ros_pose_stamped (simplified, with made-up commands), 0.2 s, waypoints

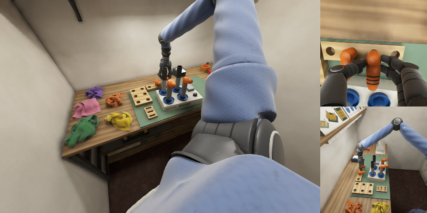R 723 -766 106, 1 0 -100, -38 -92 0, 30, tips 0 -26 176, 15 27 178, -15 25 177. Base. Head -46 44. Camera 114 -69 629, 50 -51 -70, -72 -70 0
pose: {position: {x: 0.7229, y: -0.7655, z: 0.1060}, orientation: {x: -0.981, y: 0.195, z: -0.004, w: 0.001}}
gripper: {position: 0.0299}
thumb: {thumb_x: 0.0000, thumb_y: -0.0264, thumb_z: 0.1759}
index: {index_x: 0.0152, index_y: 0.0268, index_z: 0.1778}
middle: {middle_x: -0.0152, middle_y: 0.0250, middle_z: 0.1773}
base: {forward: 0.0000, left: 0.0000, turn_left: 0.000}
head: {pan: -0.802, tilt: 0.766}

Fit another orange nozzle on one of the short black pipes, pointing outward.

pose: {position: {x: 0.7210, y: -0.7650, z: 0.1513}, orientation: {x: -0.953, y: 0.304, z: -0.003, w: 0.001}}
gripper: {position: 0.0147}
thumb: {thumb_x: 0.0000, thumb_y: -0.0082, thumb_z: 0.1694}
index: {index_x: 0.0152, index_y: 0.0099, index_z: 0.1729}
middle: {middle_x: -0.0152, middle_y: 0.0126, middle_z: 0.1730}
base: {forward: 0.0001, left: 0.0000, turn_left: 0.000}
